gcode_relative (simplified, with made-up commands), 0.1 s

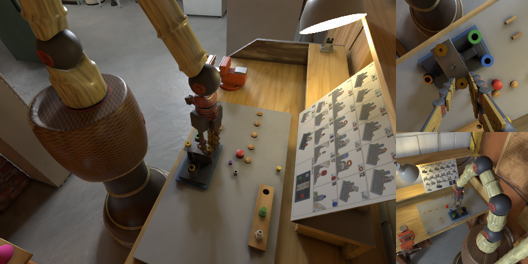R 396 -328 917, 0 0 -100, 93 38 0, 29. Base. Camera 244 -775 1522, 17 65 -74, 94 -34 -8

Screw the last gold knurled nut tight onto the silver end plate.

G91 G1 X0.0 Y-0.4 Z0.1 A0.0 B0.0 C11.1 S29.1
